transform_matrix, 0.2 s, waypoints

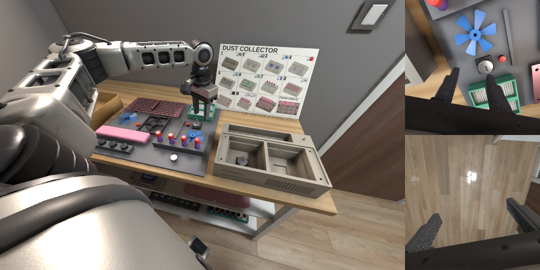R 398 -479 1091, 0 1 -100, 77 64 0, 110. L 456 324 915, 0 0 -100, 13 99 0, 44. Base. Head 37 44. Camera 105 50 1227, 57 44 -69, 61 -79 0
right matrix: -0.643 0.766 -0.001 0.398 0.766 0.643 0.005 -0.479 0.004 0.003 -1.000 1.091; gripper: 0.110
left matrix: -0.991 0.131 0.001 0.456 0.131 0.991 -0.004 0.324 -0.002 -0.004 -1.000 0.915; gripper: 0.044
base: 0.000 0.000 0.000
head: 0.653 0.766

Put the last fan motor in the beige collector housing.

left matrix: -0.994 0.106 -0.002 0.462 0.106 0.994 0.000 0.350 0.002 0.000 -1.000 0.893
